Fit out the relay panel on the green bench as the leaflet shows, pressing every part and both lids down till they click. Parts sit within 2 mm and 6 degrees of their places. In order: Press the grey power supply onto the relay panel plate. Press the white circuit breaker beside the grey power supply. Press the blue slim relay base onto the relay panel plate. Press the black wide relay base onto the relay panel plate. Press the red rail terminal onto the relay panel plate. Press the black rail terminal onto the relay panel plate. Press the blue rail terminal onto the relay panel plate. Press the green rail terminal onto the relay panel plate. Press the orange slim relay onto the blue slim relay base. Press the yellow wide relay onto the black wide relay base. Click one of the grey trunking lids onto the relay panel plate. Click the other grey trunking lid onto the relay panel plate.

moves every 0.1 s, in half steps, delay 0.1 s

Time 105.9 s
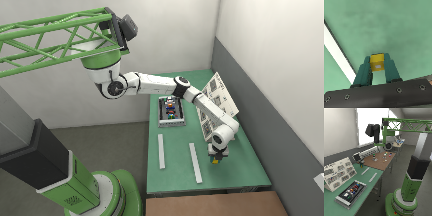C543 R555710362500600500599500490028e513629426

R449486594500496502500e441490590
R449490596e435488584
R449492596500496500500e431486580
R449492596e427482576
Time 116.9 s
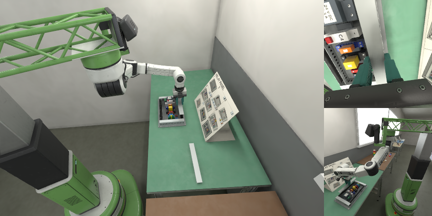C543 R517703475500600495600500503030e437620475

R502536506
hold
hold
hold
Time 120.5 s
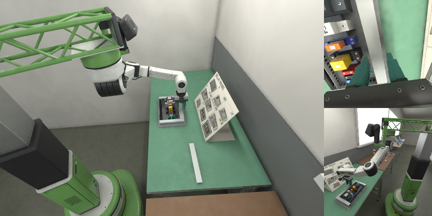C543 R519707463500600500600500503039e441623474

R513502396
R513504396500498500500
R513504396
R513504396
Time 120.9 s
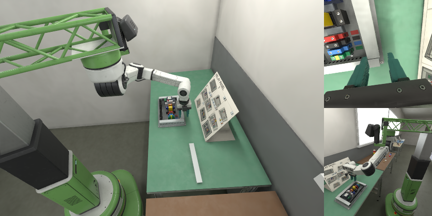C543 R521708444500600500600500504043e446625473

R513504396
R513504398
R513504396
R513504396
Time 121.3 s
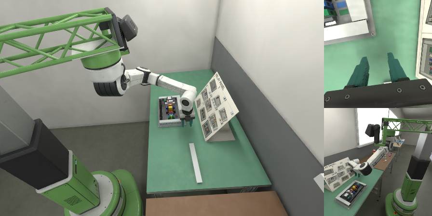C543 R525709419500600500600500504043e459632467

R513504396
R513504398e563524460
R513506398e563524456
R511510398
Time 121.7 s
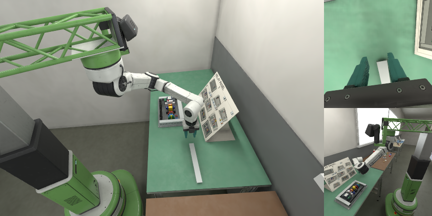C543 R527710400500600500600500504043e469637461

R511518412
R508526438500498500500
R505524466
R501512484
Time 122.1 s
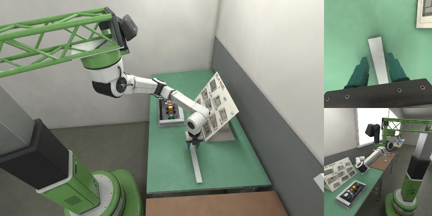C543 R529715383500600500600500505043e480644449

hold
hold
hold
R501502484
R501506466
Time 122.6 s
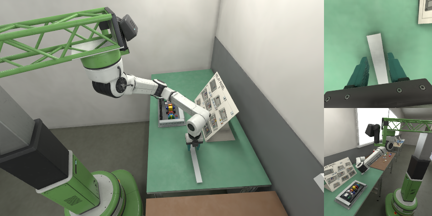C543 R529715383500600500600500505043e481644448

R502508452
R502510446
R502512444500502500500
R502514448
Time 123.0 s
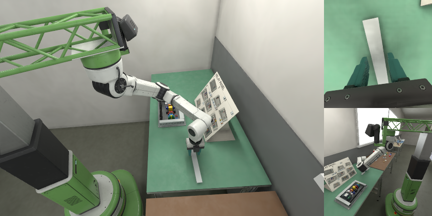C543 R529717374500600500600500505043e485647443

R501518462
R501522476
R500514488
hold
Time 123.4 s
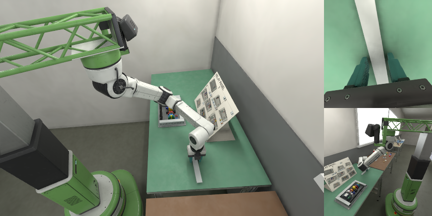C543 R530721366500600500600500504043e488650436

R500500500
R500500500500500500460
R498500500500500500460
R498498500500500500460
hold
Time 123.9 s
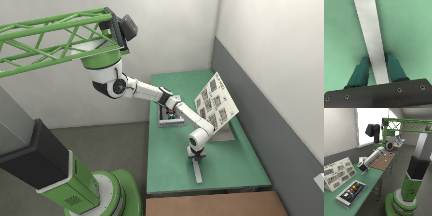C543 R530721365500600500600500504043e488650436

hold
R500500500500500500463
hold
hold
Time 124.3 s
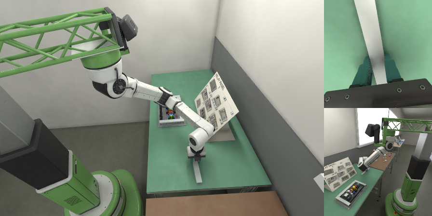C543 R530721365500600500600500504030e488650436

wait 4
R500476504
R496452512
R485434532
R472434555
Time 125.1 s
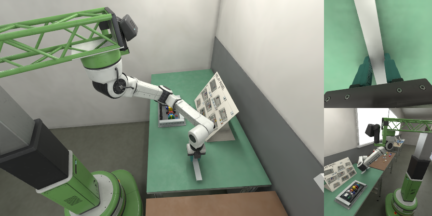C543 R529715367500600500600500504030e488649438

R463450577498500500500e452466572
R457472591
R455484597
R455488597
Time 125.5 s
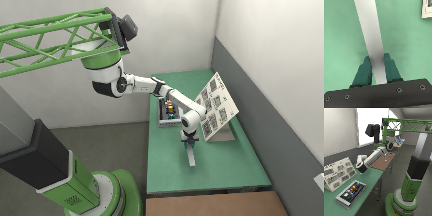C543 R520705386501600499600499504030e474641456

R455490597
R453490596
R453490596498500500500
R455490597
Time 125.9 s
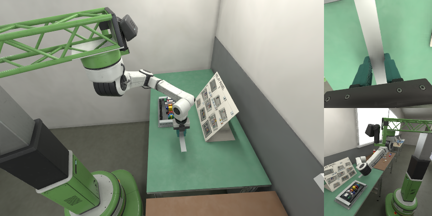C543 R511704404501600499600499504030e460635465

R455490597
R455490597500500502500
R455490597
R455490597
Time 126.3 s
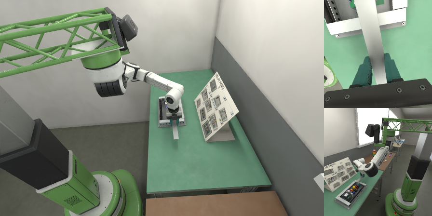C543 R502702425500600498600500504030e439625473

R455490597498500500500
R455488597
R455488597
R455490597
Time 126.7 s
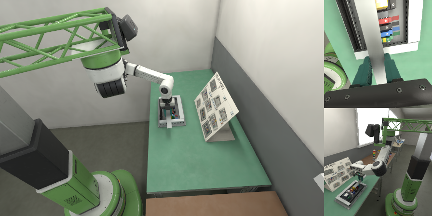C543 R491699448500600497600500504030e417613475

R455492597500502500500
R455496597
R459518589498500500500
R463540577
